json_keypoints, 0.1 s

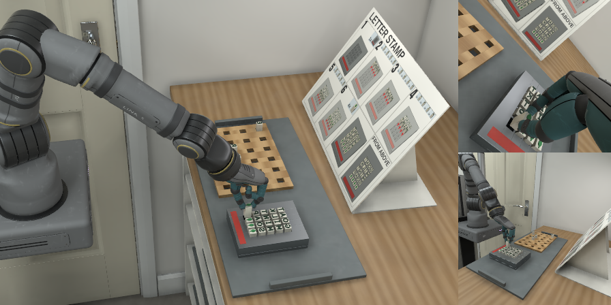R 484 -167 74, 0 0 -100, 100 -4 0, 2, tips 13 29 104, 13 50 105, 6 37 53. Base. Camera 232 -1017 913, 19 76 -63, 98 -22 3
{"arm": {"points": [484.0, -167.2, 194.4, 472.8, -166.7, 74.4, 494.9, -167.6, 74.4], "thumb": [12.9, 29.0, 104.4], "index": [13.1, 50.1, 105.3], "middle": [5.8, 37.5, 52.8]}, "base": [0.0, 0.0, 0.000]}

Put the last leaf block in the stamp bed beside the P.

{"arm": {"points": [484.4, -166.2, 192.9, 474.2, -165.9, 72.9, 494.2, -166.7, 72.9], "thumb": [14.3, 39.2, 100.8], "index": [15.0, 39.7, 101.8], "middle": [5.8, 37.0, 53.4]}, "base": [0.2, 0.0, 0.000]}
